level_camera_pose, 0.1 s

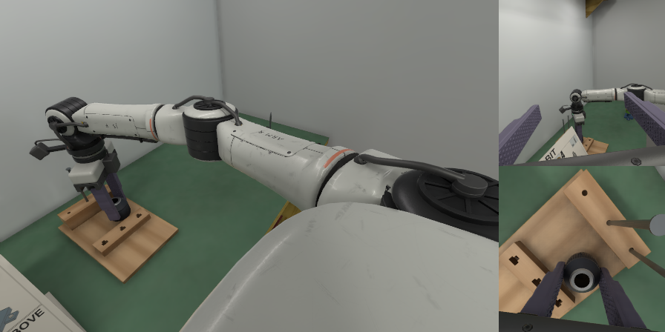R -347 471 425, 0 100 0, -15 0 99, 52. L -358 39 -70, 9 7 99, 99 -11 -8, 128. Base. Head -58 38. Camera 511, 0 62 79, 100 0 0
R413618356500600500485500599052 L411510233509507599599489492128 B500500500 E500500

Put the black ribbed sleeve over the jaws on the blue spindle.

R413614356500600500482500598042 L411510233509507599599489491128
